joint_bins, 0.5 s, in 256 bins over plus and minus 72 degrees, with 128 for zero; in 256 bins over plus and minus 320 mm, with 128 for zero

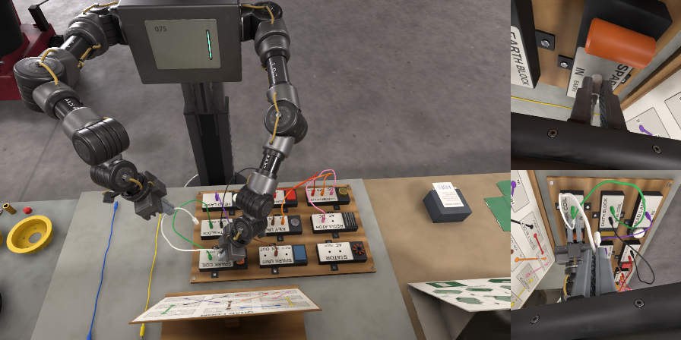R joints 99 7 -105 61 -67 31 44, 618 -32 305, -10 36 -93, -96 -27 0, 2. L joints 76 10 -118 46 -35 27 56, 656 91 67, 5 -47 -88, 99 10 1, 11. Torso joints 905. Base. Camera 1059 180 1032, -61 3 -79, 5 100 0

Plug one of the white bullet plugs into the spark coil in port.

128 128 128 128 128 128 128 0 128 128 128 128 128 128 128 0 128 128 128 128
